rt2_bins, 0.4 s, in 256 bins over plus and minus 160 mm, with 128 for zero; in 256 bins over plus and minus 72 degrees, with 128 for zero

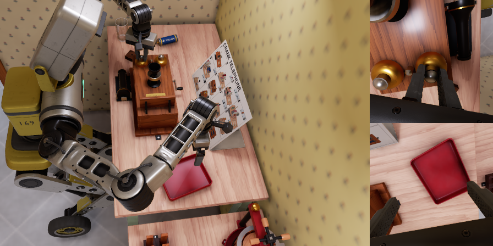R 460 -221 922, 0 0 -100, 0 -100 0, 110. L 324 229 891, 0 0 -100, -92 40 0, 21. Base. Camera 253 -725 1844, 17 54 -83, 98 -16 10

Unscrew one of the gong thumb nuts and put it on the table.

0 128 128 128 128 128 128 0 128 127 128 128 128 213 255 128 128 128
